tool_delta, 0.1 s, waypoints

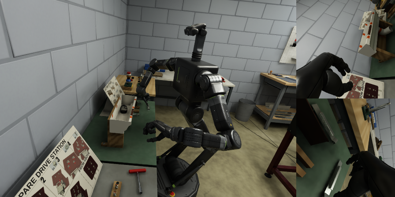R 57 720 1529, 50 87 4, -8 0 100, 57, tips 15 -3 124, 15 96 126, 6 44 74, -10 40 66, -22 39 60. L 42 471 631, -70 71 10, 39 50 -77, 22, tips 15 -28 125, 24 -65 126, 6 -65 126, -10 -40 66, -22 -39 59. Base. Camera 772, 4 40 92, 100 -9 0

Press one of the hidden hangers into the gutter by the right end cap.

R505504534500500499499t500500500i500500500m500500500r500500500l500500500 L500500500499500500501t500501500i500499499m500500500r500500499l500500499 B500499500
